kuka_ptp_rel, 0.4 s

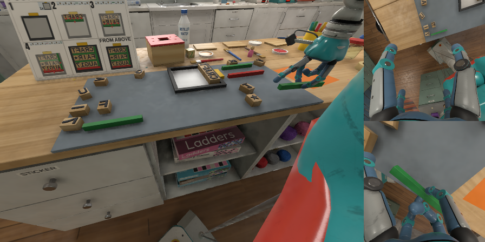R joints 63 121 -117 117 -86 36 -55, 168 -595 64, 0 1 -100, -55 -83 -1, 68, tips 0 -98 105, 11 0 125, 0 -17 79, -12 0 124. L joints 131 24 -88 34 -55 115 -47, 486 63 541, -1 0 -100, 0 -100 0, 126, tips 0 73 123, 73 0 123, 0 -73 123, -73 0 123. Torso joints 440. Base. Head -42 45. Camera 136 -54 275, 53 -47 -71, -67 -74 0

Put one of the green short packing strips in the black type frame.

R: PTP_REL {A1 2.24, A2 -7.80, A3 6.84, A4 -0.34, A5 -2.57, A6 6.62, A7 -8.00}
R: GRIP(67.8)
L: PTP_REL {A1 0.03, A2 0.28, A3 0.05, A4 0.50, A5 0.07, A6 -0.11, A7 0.24}
